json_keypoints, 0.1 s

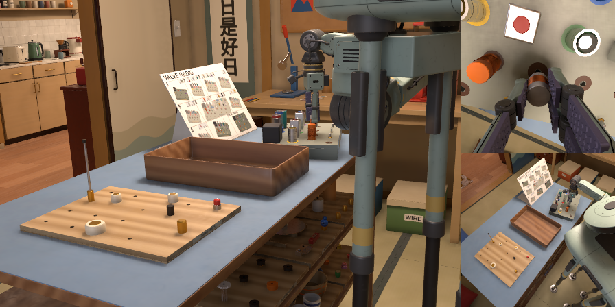R 614 -254 113, 0 0 -100, 80 -60 0, 22. Base. Camera -558 1004 439, 77 -59 -25, -62 -78 -4
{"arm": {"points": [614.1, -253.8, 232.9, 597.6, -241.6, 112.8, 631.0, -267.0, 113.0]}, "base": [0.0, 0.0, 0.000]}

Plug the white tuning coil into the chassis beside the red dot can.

{"arm": {"points": [613.9, -252.6, 219.9, 606.0, -246.9, 99.9, 621.9, -259.0, 99.9]}, "base": [0.0, -0.2, 0.000]}
